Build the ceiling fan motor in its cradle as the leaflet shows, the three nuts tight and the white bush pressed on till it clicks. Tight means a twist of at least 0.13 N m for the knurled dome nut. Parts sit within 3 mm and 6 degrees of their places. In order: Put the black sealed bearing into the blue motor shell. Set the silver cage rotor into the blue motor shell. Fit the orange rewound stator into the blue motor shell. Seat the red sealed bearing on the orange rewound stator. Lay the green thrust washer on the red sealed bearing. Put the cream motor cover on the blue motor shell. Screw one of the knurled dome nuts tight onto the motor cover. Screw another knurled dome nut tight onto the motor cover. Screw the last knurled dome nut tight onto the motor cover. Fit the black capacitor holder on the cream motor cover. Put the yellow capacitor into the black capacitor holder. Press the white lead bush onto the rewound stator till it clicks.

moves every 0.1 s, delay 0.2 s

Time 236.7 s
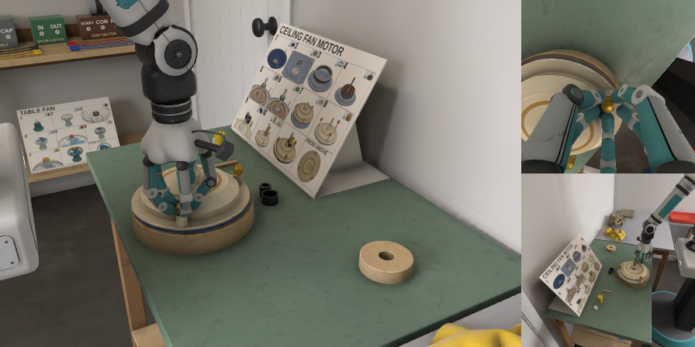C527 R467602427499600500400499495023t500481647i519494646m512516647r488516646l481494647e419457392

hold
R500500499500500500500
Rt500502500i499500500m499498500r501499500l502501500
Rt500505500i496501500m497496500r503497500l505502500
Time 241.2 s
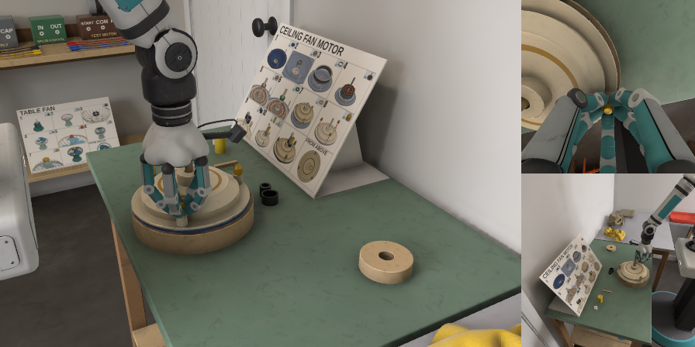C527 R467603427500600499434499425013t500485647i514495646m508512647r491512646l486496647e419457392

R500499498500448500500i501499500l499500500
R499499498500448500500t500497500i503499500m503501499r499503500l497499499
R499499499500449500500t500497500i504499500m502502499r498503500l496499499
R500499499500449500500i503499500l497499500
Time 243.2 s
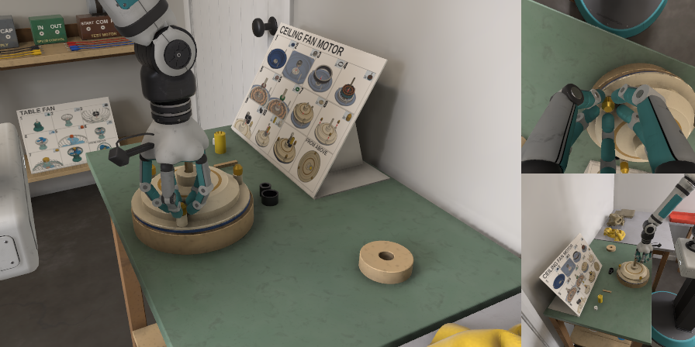C527 R467602427500600500503500600024t500480647i519494646m512516646r488516646l481494647e418457392

R500499499500448500500
R500499498500449500500
R500499498500449500500
R500499499500448500500
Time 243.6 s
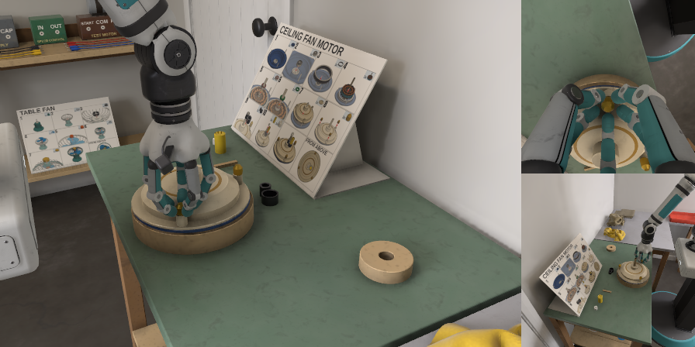C527 R467602427500600500431500573024t500480647i519494646m512516646r488516646l481494647e419457392

R499500499500448500500
R500500499501449500500
R500500499501452500500
R500499499500470500500
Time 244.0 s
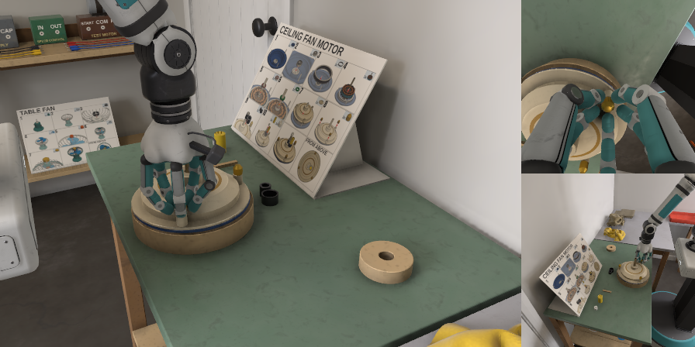C527 R467602427500600499400500503024t500480647i519494646m512516646r488516646l481494647e418457392

hold
R500499499500498500500
hold
hold
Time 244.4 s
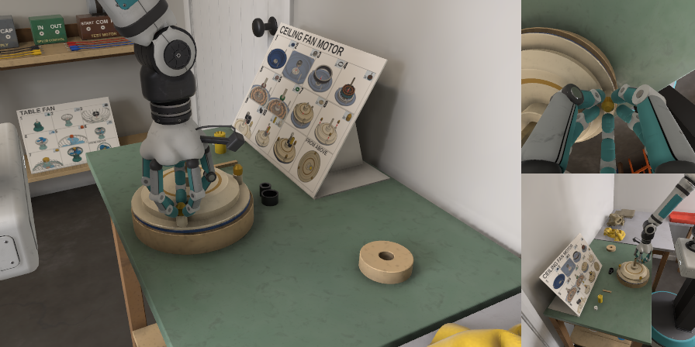C527 R467602427500600500409500459024t500480647i519494646m512516646r488516646l481494647e419457392

R500501499t500502500i499500500m499499500r501499500l502500500
Rt500506500i496501500m497496500r503497500l505501500
R499501499
R499502499501504500500t500506500i496501500m497496500r503496500l505502500
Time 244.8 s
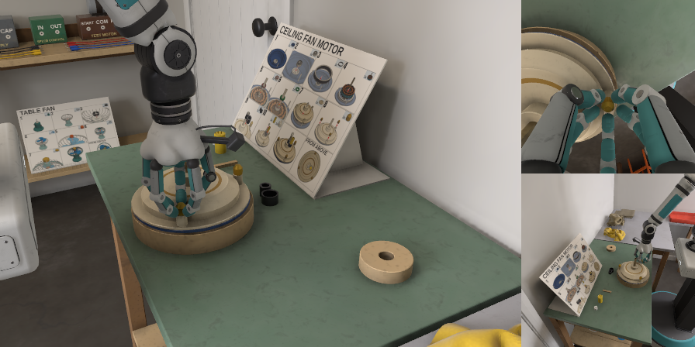C527 R467602427500600500409500458024t500480647i519494646m512516646r488516646l481494647e419457392

R500501498500523500500t500501499i496501500m497496500r503496500l506502499
R500500498500542500500i496501500m500500499r503496500
R500500499500551500500t500500499i496501500m500501500r500499500l501500499
R500500499500552500500t500505498i496502498m497496497r502495497l506501497
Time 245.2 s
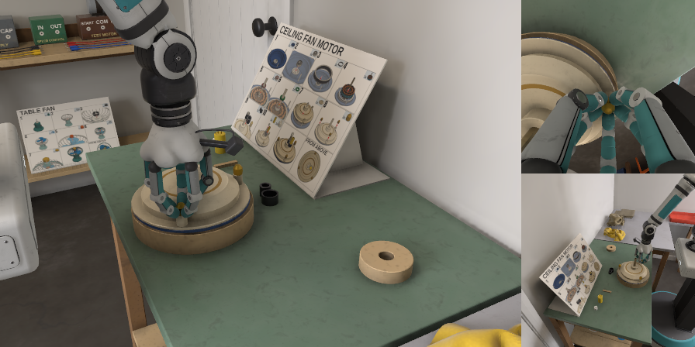C527 R467603427500600500404500472014t500485647i515495646m509512647r491513647l486496647e419457392

R500500498500552500500t500512494i486505491m490486491r508486490l516504490
R500499498500553500500t500518490i478508483m485479484r514479483l525507483
R500499499500553500500t500519488i476509481m485478482r515476480l528508480
R500499499500553500500i477509482r514477481l528507480
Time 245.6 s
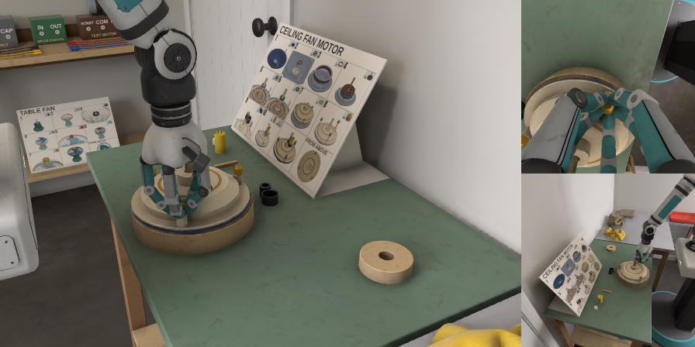C527 R467603427500600500412500547012t500486646i513495646m508511646r492513647l486496647e419457392

R500498499500553500500t500518489i478509484
R500498499500552500500
R500498499500552500500r513476482
R501498498501553500500
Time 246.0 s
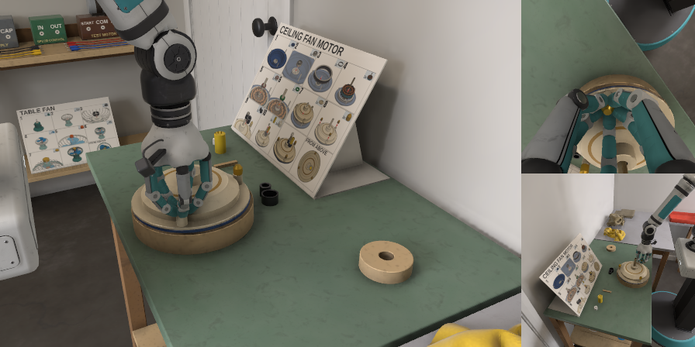C527 R467603427500600500473500596010t500487646i512495645m507510646r493512646l487497647e419457392

R500498498501553500500
R500498498500553500500i478510483r512476482l527506481
R500498498500552500500
R500498498500552500500
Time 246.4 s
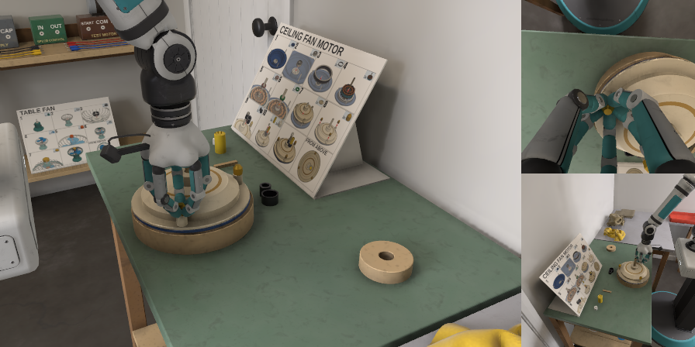C527 R467603427500600500541500591010t500487646i512495646m508510646r494512646l487497646e419457392

R500498498500553500500
R500498498500553500500
R499498498501551500500i478511483m484479483r511475482l527506481
R499498498501547500500
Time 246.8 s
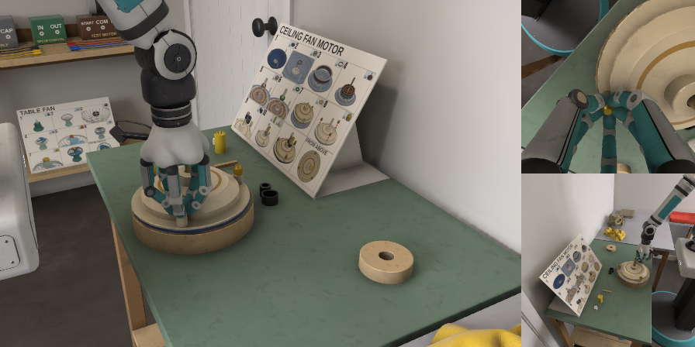C527 R467603427500600500597500525010t500487646i512495646m508510646r494512646l487497646e420457392

R499498498500542500500
R499498498500540500500
R499498498500540500500i478513483m484480482r510475482l528505481
R499498498500539500500
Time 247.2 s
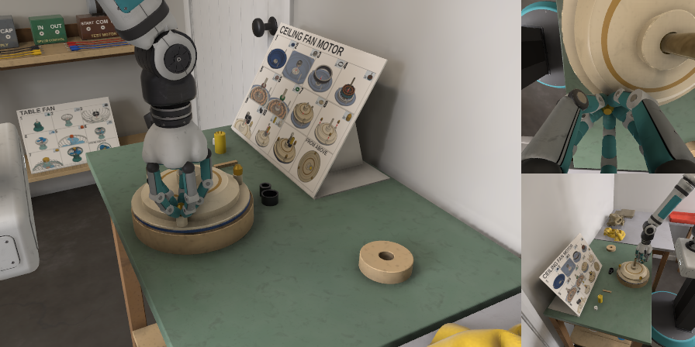C527 R467603427500600500590500456010t500487646i512495646m508510646r494512646l487497647e419457392

R499498499500539500500i479516482m481481481l528501481
R500498499501540500500m479483481l527498482
R500498499501540500500i479517482m477484481l527496482
R500498499500540500500i478518481l528494482
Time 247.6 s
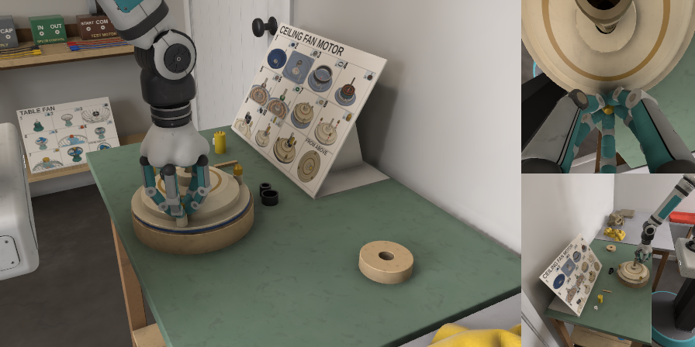C527 R467603427500600500550500413010t500487646i512493646m511508646r493511646l488501646e419457392

R500498499500540500500i477513481m476486481l528493482
R500498499500540500500
R500498498500540500500i477513482m474488482r508475483l529490482
R499498498500540500500i479514483m474490483r507474482l530494480
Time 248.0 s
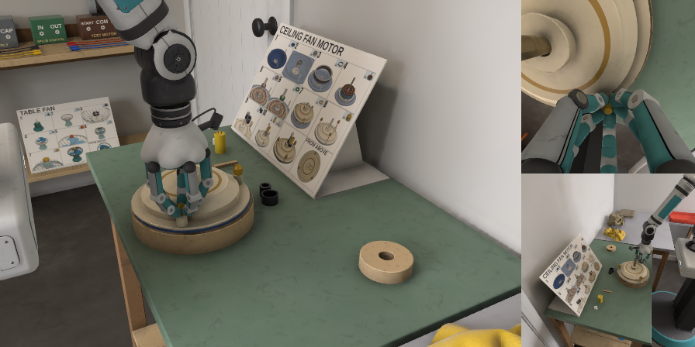C527 R467603427500600500492500400010t500486647i513496646m512506645r494512646l487501646e419457392

R498498498500537500500i480516483m473492484r505472482l530497480
R496498498500523500500i486513488m476490484l520518483
Rt500517489i483506487m485484485r511476482
R495498501m486484485
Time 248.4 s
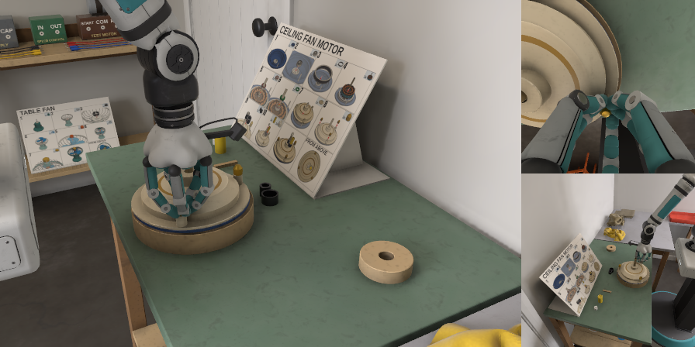C527 R468603426500600500439500421007t500489646i507497643m507505644r497514646l493487645e420457392

Rr508476483
Rt500511493i488505491m489489490r506483489l516510489
R495497501t500503498i496502497m496497497r501495498l505504497
R495493501t500499500i501500500m500501500r499500500l499500500
R496481501r498501501
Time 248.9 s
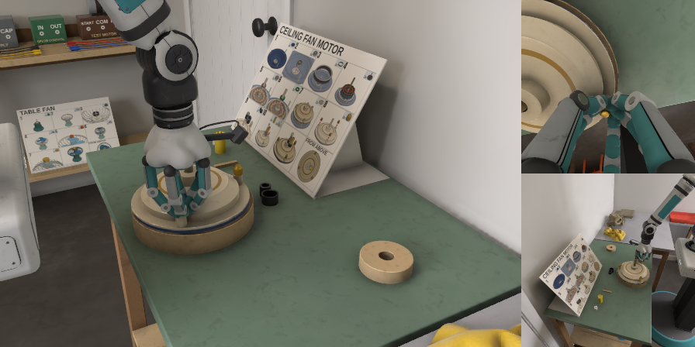C527 R468603426501600500433501425006t500490645i507497643m508505644r501514645l492488645e419457392

R496473500t500500499i500500499m498501499r497500500
R498482499t500497500i504500501m501504500r495502501l497502500
Rt500492500i510498502m504508501r491503501l493501500
Rt500489501i514497503m506511502r489505501l489502501
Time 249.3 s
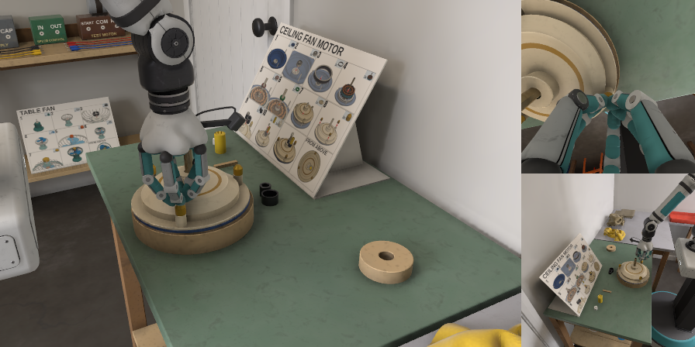C527 R466597427501600500434501425009t500488646i508496643m508507644r499515645l490488646e413456388

Rt500490501m505510502r491505501l490502501
Rr494503501l492502501
R500499499t500500501i502499501m500502501r498500501l498502501
R506497499500488500500t500498500i503499500m502503500r497502500l496501500
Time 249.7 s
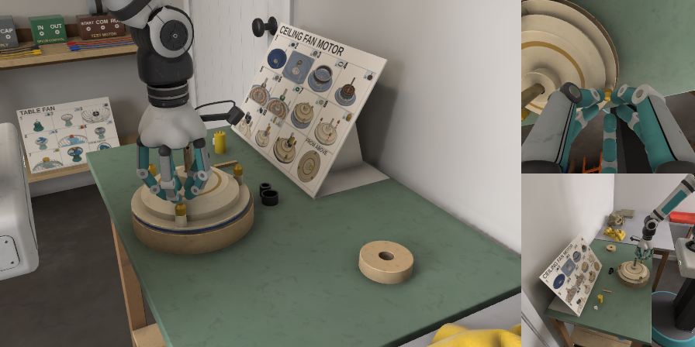C527 R467596427500600500434500425024t500479646i518494645m512515645r490518646l482490646e413456387

R516495498500469500500t500494500i506498500m504505500r496505500l494499500
R522495499500457501500t500490500i509497500m506508500r494508500l491498500
R523495500500454500500t500489500i511496500m507510500r493509500l489497500
R523495501500454500500t500489500i512496501m507510500r493509500l489496500
